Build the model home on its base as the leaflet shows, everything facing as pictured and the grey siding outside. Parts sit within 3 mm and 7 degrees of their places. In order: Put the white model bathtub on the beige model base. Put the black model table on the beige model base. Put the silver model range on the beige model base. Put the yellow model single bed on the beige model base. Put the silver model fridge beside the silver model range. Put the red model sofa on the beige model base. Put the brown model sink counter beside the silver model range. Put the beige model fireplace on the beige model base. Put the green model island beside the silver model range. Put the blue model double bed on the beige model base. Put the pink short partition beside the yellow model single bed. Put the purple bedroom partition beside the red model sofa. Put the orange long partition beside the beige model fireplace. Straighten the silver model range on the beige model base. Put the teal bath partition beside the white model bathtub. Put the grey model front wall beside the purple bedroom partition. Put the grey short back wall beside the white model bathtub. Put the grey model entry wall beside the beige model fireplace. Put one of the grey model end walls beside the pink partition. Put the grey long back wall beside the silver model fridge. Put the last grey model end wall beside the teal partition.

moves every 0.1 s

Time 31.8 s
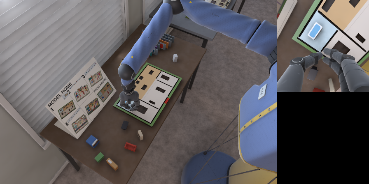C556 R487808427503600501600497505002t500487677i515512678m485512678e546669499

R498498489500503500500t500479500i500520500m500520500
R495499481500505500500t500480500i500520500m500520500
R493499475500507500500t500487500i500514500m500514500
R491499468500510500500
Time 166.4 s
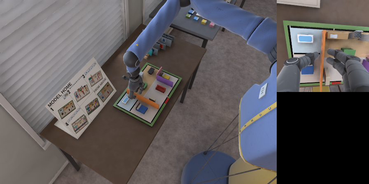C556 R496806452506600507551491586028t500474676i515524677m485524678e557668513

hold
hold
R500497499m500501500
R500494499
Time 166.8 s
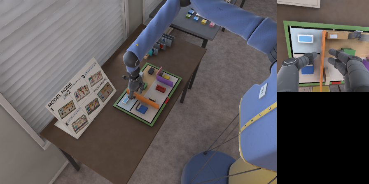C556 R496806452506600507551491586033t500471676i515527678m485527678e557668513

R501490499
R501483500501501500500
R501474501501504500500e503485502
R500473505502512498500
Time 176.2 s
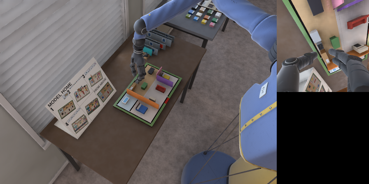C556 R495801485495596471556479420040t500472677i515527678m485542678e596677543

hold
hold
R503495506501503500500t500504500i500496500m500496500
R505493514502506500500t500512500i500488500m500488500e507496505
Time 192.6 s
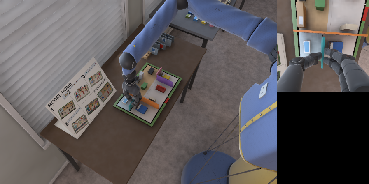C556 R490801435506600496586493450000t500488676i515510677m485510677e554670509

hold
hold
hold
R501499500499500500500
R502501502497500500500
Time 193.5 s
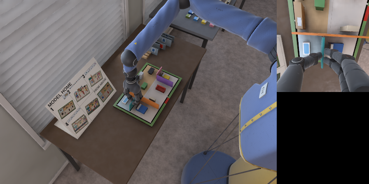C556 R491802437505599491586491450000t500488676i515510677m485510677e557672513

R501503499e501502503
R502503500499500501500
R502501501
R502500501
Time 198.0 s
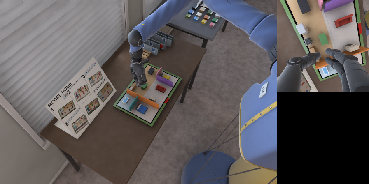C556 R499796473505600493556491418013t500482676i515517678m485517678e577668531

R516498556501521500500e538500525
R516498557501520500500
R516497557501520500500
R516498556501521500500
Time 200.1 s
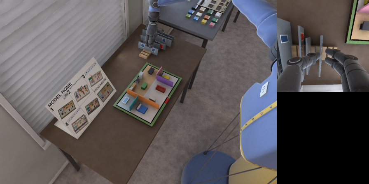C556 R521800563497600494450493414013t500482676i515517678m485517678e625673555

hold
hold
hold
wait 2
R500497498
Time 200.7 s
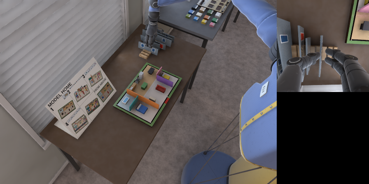C556 R521800563497600494450493414013t500482676i515517678m485517678e625674555

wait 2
R501498498
hold
R501499499t500502500i500498500m500498500
R502502501500500501500t500503499
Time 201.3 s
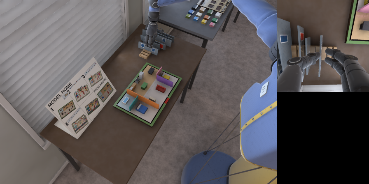C556 R521800563497600494450493414011t500483676i515516678m485516678e625674555

R503507503t500502500
R503509503t500503499i500498499m500498499
R502508501t500500501i500500501m500500501
R501506499
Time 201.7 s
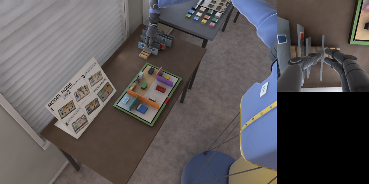C556 R522804564496600494450493414008t500485676i515515678m485515678e625675555

R500504498i500501501m500500501
R500503498
R500503497
R500502496
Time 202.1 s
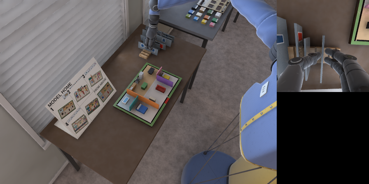C556 R521807564496600494450493414009t500484677i515515678m485515678e624676554

R499500496
hold
hold
R501498498
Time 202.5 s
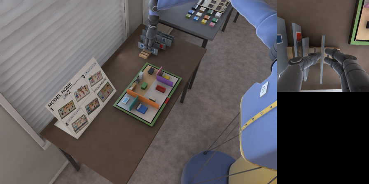C556 R521807563496600494450493414009t500484677i515515678m485515678e624677554

hold
R501498499
hold
hold
hold
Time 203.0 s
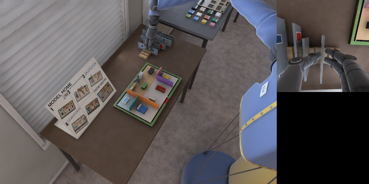C556 R521807563496600494450493414009t500484677i515515678m485515678e624677554

Rt500504500i500496500m500496500
Rt500506500i500494500m500494500
Rt500506500
Rt500501499i500497499m500499499
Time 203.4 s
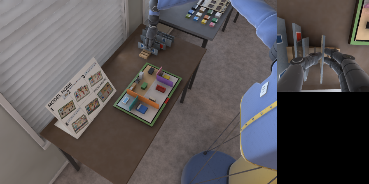C556 R521807563496600494450493414003t500487678i515512679m485512679e624677554

Rt500510495i500492496m500492496
Rt500520489i500485492m500484492
Rt500529484i500479489m500478489
R501493498t500527485i500480490m500479490
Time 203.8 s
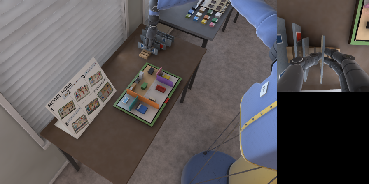C556 R521807563496600494450493414000t500488676i515511678m485511678e624677554

R501486498
R501477498
R501469497500498500500
R505462488500493500500e507486502
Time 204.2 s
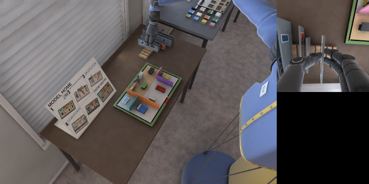C556 R521796562496600494452493413000t500489676i515511678m485511678e627674555

R512459476499488500500
R518464463499481500500
R523474453500476499500
R525483448500473499500
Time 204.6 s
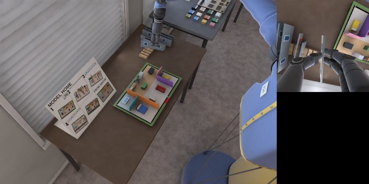C556 R530783545497600494481493402000t500489676i515511678m485511678e636668557

R526491446499471499500
R527495445499470499500e509497501
R526497444499470499500e505495501
R527499444499471499500e502499500
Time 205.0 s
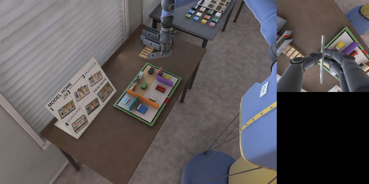C556 R542781522500600494525494403000t500489676i515511678m485511678e641666558

R527499443499471499500
R527500443498471499500
R527499445498471499500
R528500445499470499500e489499498
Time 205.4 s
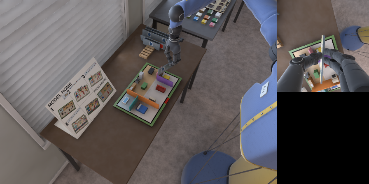C556 R555781499504600494564493424000t500489676i515511678m485511678e640667558

R527501445499471499500e485499498
R522513453499476499500e481504497
R517527464499482500500
R510534479499489500500
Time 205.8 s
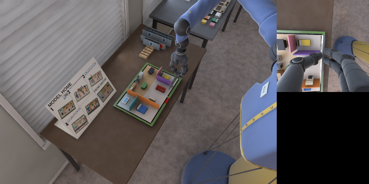C556 R564790481506600496586493449000t500489676i515511678m485511678e631668556

R505534493
R501527498
R501518499
R501508498
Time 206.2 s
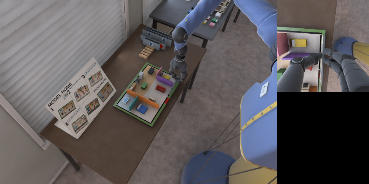C556 R564801480506600495586492450000t500489676i515511678m485511678e628674555

R501501499
R501499499
hold
hold
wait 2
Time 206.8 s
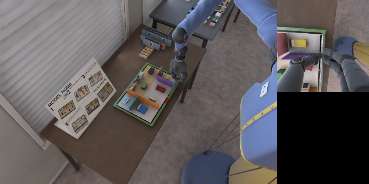C556 R564801480506600495586493450000t500489676i515511678m485511678e628674555

R500499499499500500500
R498501499498501500500
R497502500498501500500
R497502500498500500500
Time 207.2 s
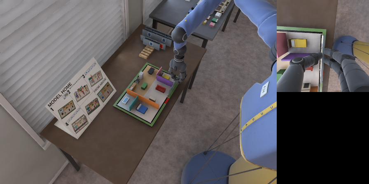C556 R563802481506600493586491450000t500489676i515511678m485511678e629675556

R498501499498500501500
R499502499e504498501
R500503499e501500500
R500503499499500501500e504503500
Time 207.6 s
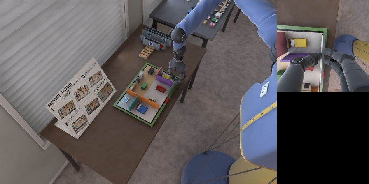C556 R562804481505599491586491450000t500489676i515511678m485511678e629675556

R501502500
R503500501
R502499501
R501499500501500500500
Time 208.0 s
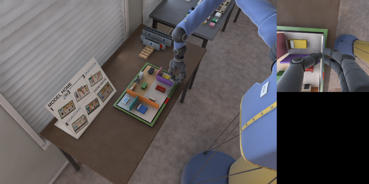C556 R563805482505599490586491450000t500489676i515510678m485511678e631675556

R501500499502500499500
R500500497502500498500
R500501497502500498500
R500502497502500499500
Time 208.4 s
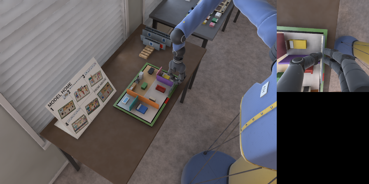C556 R563806481507600493586490449000t500489676i515511678m485511678e627675555

R500501497502500499500
R500500498
R500500498
hold
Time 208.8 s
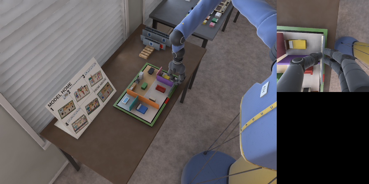C556 R563806481508600495586490449000t500489676i515511678m485511678e625676555

hold
Rt500521489i500484493m500483492
Rt500508497i500494498m500493498
Rt500499500i500501500m500501500
Rt500498500i500502500m500502500
Rt500497500i500503500m500503500
Rt500497500i500503500m500504500
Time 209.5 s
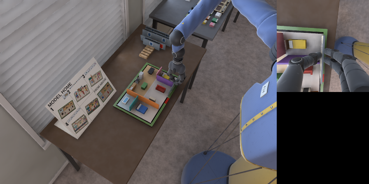C556 R563807481508600495586490449005t500486676i515513678m485513678e624676554

R500499499t500497500i500503500
hold
Rt500498500i500502500
hold
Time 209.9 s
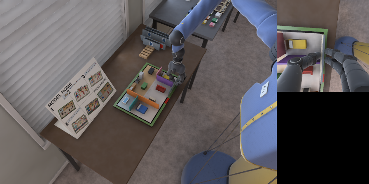C556 R562807481508600495586490449012t500482676i515516678m485516678e624676554

hold
R501497499
R501496499
R500493499
R500488498
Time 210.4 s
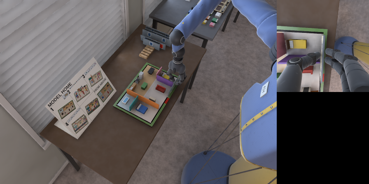C556 R562805481508600495586491449012t500482676i515517678m485516678e625675555

R501480498
R501473500500501500500
R495473513501507500500
R489478529501514500500
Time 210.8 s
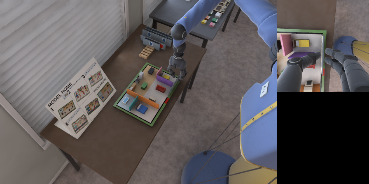C556 R561795483507600495583491446012t500482676i515517678m485517678e629672556

R485487542500519500500
R483494548500522500500
R481498551501524500500e516496503
R481499552501525500500e511497500
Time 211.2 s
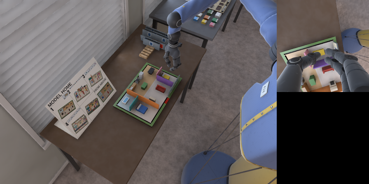C556 R553792504505600492561491421012t500482676i515517678m485517678e638670558

R481498551501524500500e508499500
R482498551502524500500
R481498551502524501500
R482498551501524501500
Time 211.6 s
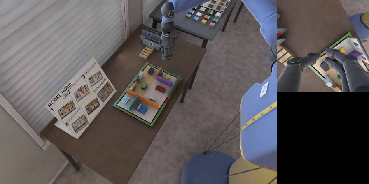C556 R543792527502600491528491404012t500482676i515517678m485517678e641670558

R482498552501525500500
R481499552502525500500e489499498
R480499551502524500500
R480499551502524501500
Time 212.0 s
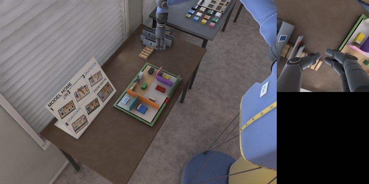C556 R534792551500600491490491401012t500482676i515517678m485517678e637670557

R482502550502524501500
R483504548502523500500
R485506540502519500500
R488507531502515500500
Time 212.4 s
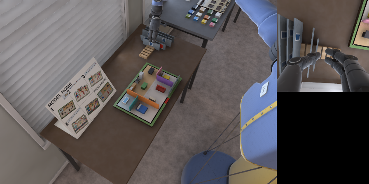C556 R526795572497600492457492410012t500482676i515517678m485517678e629673556

R493510518502509500500
R497510507502504501500
R500507500e494503499
hold
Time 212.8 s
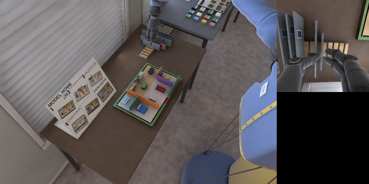C556 R524799578497600493449492414012t500482676i515517678m485517678e626674555

R500498498
hold
hold
R501504499
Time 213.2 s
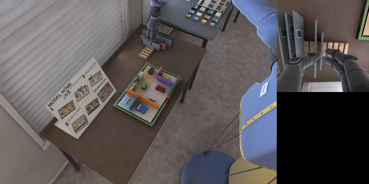C556 R523800578496600494450493414012t500482676i515517678m485517678e626674555

R501509499t500503499i500498499m500497499
R501510499t500501500i500499500m500499500
R501507499t500504499i500497499m500497499
R501505499500500500500t500506497i500495498m500495498
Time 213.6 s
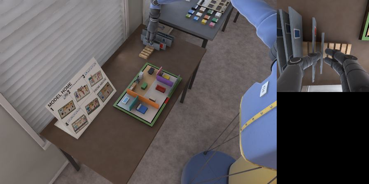C556 R523805578496600494450493414008t500485676i515515677m485515678e625676555

R501504498t500499500i500501500m500501500
R501504498t500498501i500501501m500501501
R501503499t500496502i500503501
R501501499t500501500i500499500m500499500
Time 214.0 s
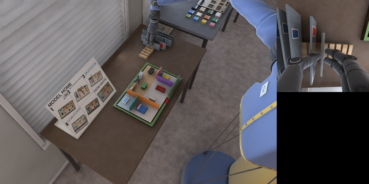C556 R523807578496600494450493414009t500484676i515515678m485515678e624677554

R501500499t500500501i500500501m500501500
Rt500499501m500501500
Rm500501500
hold
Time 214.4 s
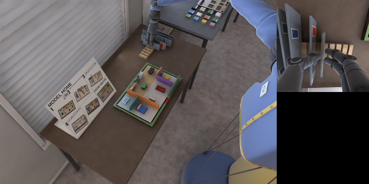C556 R523807578496600494450493414009t500484677i515515679m485515678e624678554

hold
hold
Rt500498500
hold
hold
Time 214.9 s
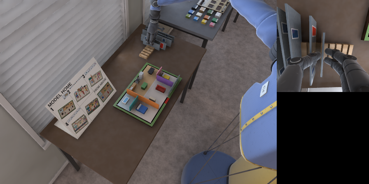C556 R523807578496600494450493414009t500483676i515515679m485515678e624678554

Rt500501500i500496499m500498500
Rt500504500i500494499m500496500
Rm500496500
Rt500504500i500495500m500496500
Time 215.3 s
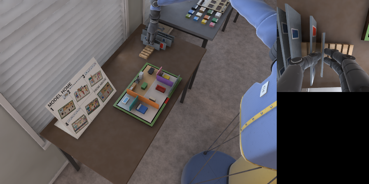C556 R524807578496600494450493414004t500486677i515512678m485512678e624678554

Rt500499500i500501500m500495500
Rt500508497i500494498m500495498
Rt500518491i500486493m500488494
Rt500527485i500479490m500481490
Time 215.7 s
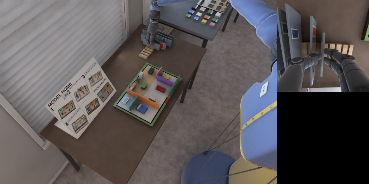C556 R524807578496600494450493414001t500487676i515510678m485510678e624678554

hold
R501493498t500525486i500479490m500481491
R501487498t500525487
R500478499
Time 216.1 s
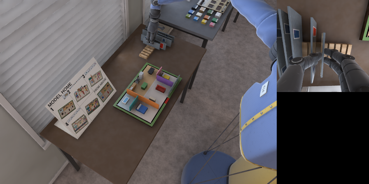C556 R524804578496600494450493414000t500488676i515510678m485510677e625677555

R499470498
R489473486500505500500
R475480471500512500500e480495496
R465489461500516499500
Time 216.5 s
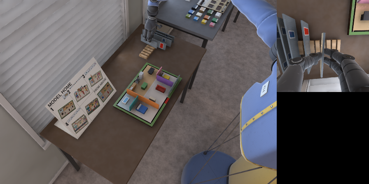C556 R516794569495600494440493421000t500488676i515510678m485510677e623673554

R461494457500518499500
R462498455500519500500
R464498453500519500500
R466498452500519500500e466507488
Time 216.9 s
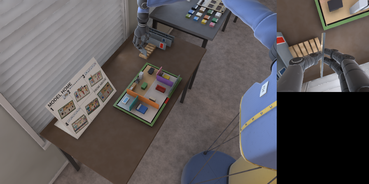C556 R500794549495600496419493441000t500488676i515510678m485510677e610675550

R466498451500519501500e468505487
R468498450500519501500e469506486
R470497448500520501500
R474500446500520500500
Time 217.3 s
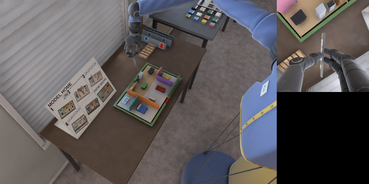C556 R486794527493600498405493469000t500488676i515510678m485510677e597677544

R477499445500520500500
R479498444500519501500e471508484
R482497444500519501500e473506484
R485498442500520500500e470509481
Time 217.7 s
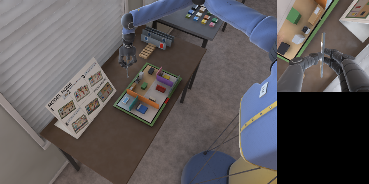C556 R478794502493600500400493498000t500488676i515510678m485510677e585680537

R487498441500520500500e468499479
R489500441500519500500e469497478
R491500441500519501500e471503478
R494504442499519500500e472509477
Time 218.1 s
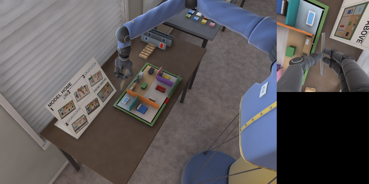C556 R473795476493600502404492528000t500488675i515510678m485510677e572680527

R495505444499518500500e472506476
R496505451500515500500e473498476
R497506460500512500500e478501479
R499509474500508500500e485507485
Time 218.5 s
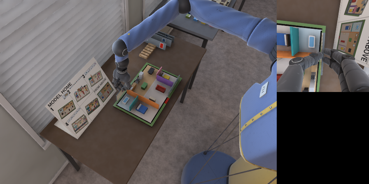C556 R472798456494600504413493548000t500488675i515510678m485510677e561680517

R501512488
R501507496
R501501498
R501499498
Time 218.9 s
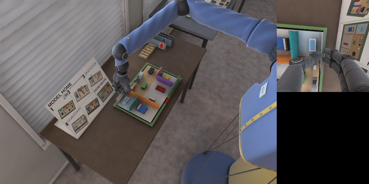C556 R472801455494600504413493549000t500488675i515510678m485510677e559683515

R500499498500501501500
hold
R501498499500500500500
hold
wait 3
